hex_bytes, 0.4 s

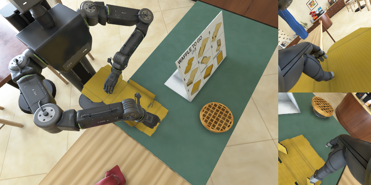R 0 736 182, -6 99 14, 94 10 -33, 60, tips 12 -11 103, 13 87 105, 5 37 63, -8 34 56, -18 33 51. L -251 797 399, -22 96 -19, 47 28 84, 38, tips 12 -14 104, 18 -65 105, 3 -64 105, -11 -65 102, -23 -67 92. Base. Camera 826, -8 91 41, 100 8 0

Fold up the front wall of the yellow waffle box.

74991091170A8889264078008008008008008008008008008008008008008008009617DB8A67E07EC89B869800800800800800800800800800800800800800800800800800800
